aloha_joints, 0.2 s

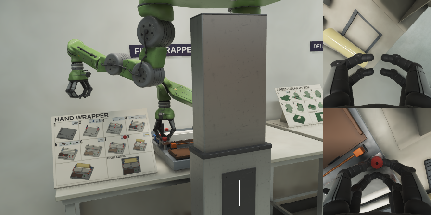R joints -56 -5 23 95 119 149 116, 288 110 111, 0 1 -100, 52 85 0, 19, tips 18 -18 145, 18 18 145, -18 4 146, -18 -6 146. L joints 35 17 77 19 119 149 28, 497 493 311, 0 0 -100, -57 82 0, 14, tips 18 15 131, 18 -15 131, -18 -15 130, -18 15 131. Torso joints 843. Base. Camera -934 522 462, 94 -31 -15, -32 -95 -4
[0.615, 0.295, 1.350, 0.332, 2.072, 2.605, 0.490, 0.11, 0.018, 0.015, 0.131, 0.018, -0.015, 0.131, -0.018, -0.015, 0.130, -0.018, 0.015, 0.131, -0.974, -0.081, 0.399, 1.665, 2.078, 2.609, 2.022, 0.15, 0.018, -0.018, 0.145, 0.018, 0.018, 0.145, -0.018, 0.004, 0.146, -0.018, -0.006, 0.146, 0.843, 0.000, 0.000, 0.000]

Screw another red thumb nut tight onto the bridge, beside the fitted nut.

[0.615, 0.296, 1.349, 0.332, 2.072, 2.604, 0.490, 0.11, 0.018, 0.015, 0.131, 0.018, -0.014, 0.130, -0.018, -0.015, 0.130, -0.018, 0.015, 0.131, -0.979, -0.068, 0.325, 1.739, 2.051, 2.638, 2.456, 0.04, 0.018, 0.003, 0.136, 0.018, -0.013, 0.130, -0.018, -0.027, 0.126, -0.018, 0.025, 0.126, 0.843, 0.000, 0.000, 0.000]
